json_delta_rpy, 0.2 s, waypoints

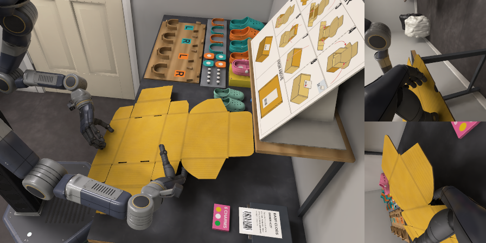R 617 -165 883, -1 99 11, 66 9 -75, 96, tips 15 -13 123, 21 102 125, 4 107 126, -13 107 122, -28 105 102. L 352 -17 785, 75 -22 -62, 26 97 -3, 69, tips 15 -5 124, 21 -89 126, 4 -89 125, -12 -90 122, -28 -91 109. Base. Camera 625 -697 1618, 2 68 -73, 100 0 2

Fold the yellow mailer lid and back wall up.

{"right": {"position": {"x": 0.4, "y": 0.9, "z": 1.3}, "rotation": {"roll": -0.1, "pitch": 0.4, "yaw": 0.8}, "thumb": {"thumb_x": 0.0, "thumb_y": 0.0, "thumb_z": 0.2}, "index": {"index_x": 0.0, "index_y": 6.0, "index_z": -2.3}, "middle": {"middle_x": 0.0, "middle_y": 0.2, "middle_z": 0.0}, "ring": {"ring_x": 0.1, "ring_y": -0.8, "ring_z": 0.0}, "little": {"little_x": 0.5, "little_y": 0.1, "little_z": 0.3}}, "left": {"position": {"x": 40.0, "y": -10.0, "z": 20.0}, "rotation": {"roll": -0.4, "pitch": 0.3, "yaw": 0.3}, "grip": 0.73, "thumb": {"thumb_x": 0.1, "thumb_y": 0.5, "thumb_z": 0.0}, "index": {"index_x": 0.1, "index_y": 0.3, "index_z": 0.0}, "middle": {"middle_x": 0.0, "middle_y": -0.2, "middle_z": 0.0}, "ring": {"ring_x": -0.1, "ring_y": 0.0, "ring_z": 0.0}, "little": {"little_x": 0.0, "little_y": 0.0, "little_z": 0.2}}, "base": {"forward": 0.0, "left": -0.1, "turn_left": 0.0}}
